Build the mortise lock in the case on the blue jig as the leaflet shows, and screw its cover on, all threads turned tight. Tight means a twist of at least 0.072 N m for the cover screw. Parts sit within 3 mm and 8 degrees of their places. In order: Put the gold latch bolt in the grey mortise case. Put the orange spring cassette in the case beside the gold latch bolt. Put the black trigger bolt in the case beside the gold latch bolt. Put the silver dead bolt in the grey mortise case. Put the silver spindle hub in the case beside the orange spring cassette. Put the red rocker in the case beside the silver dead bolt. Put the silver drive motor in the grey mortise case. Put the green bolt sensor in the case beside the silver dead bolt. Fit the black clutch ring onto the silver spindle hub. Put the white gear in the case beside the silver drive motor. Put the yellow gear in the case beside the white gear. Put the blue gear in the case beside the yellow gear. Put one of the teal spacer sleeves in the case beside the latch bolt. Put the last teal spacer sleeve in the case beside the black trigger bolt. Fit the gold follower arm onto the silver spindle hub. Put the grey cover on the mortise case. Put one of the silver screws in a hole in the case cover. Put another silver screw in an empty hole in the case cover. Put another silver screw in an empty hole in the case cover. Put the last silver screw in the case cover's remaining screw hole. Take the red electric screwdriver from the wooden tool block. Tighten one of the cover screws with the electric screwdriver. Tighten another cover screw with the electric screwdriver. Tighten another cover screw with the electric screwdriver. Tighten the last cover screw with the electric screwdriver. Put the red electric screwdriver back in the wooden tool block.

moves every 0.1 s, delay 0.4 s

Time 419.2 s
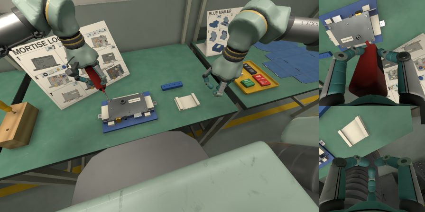C555 R551589336500600500574500433015t500485632i514508632m487508633e617532312 L433584344502600501415502447039t500523645i524486646m473484646e385536291

hold
L499505499
L499505499
Lt500478489m541518474
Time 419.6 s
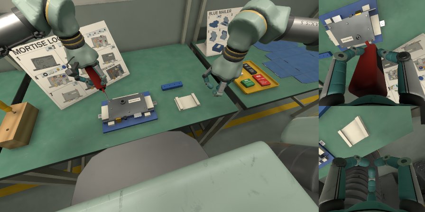C555 R551589336500600500574500433015t500485632i514508632m487508633e617532311 L433584344502600501415502447039t500522644i524485646m473484646e385536291

L499506499
hold
hold
hold
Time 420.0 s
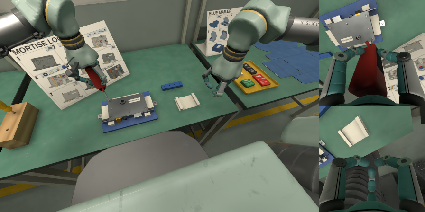C555 R551589336500600500574500433015t500485632i514508632m487508633e617532311 L433584344502600501415503447039t500522644i524485646m473484646e385536291

L499505498499501500500
hold
L499505498
L499506499
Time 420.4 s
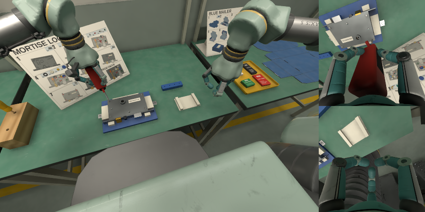C555 R551589336500600500574500433015t500485632i514508632m487508633e617532311 L433585344502600501415503447039t500522645i524486646m473484646e385536291

Lt500479490m541517474
hold
hold
hold
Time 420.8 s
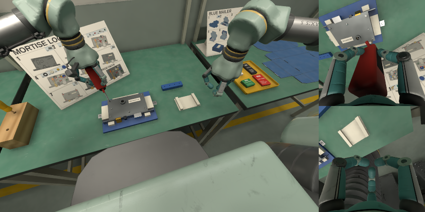C555 R551589336500600500574500433015t500485632i514508632m487508633e617532311 L433585344502600501415502448039t500522645i524486646m473484646e385536291

hold
L499505498
L499504498
L499503498
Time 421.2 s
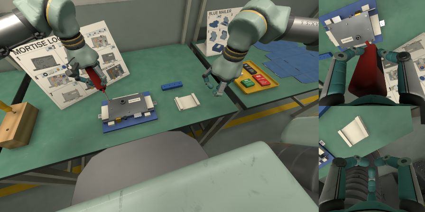C555 R551589336500600500574500433015t500485632i514508632m487508633e617532311 L433585344502600501415502448039t500522645i524486646m473484646e385536291

L499502498
L499502498500501500500
hold
Lt500480490i460516474
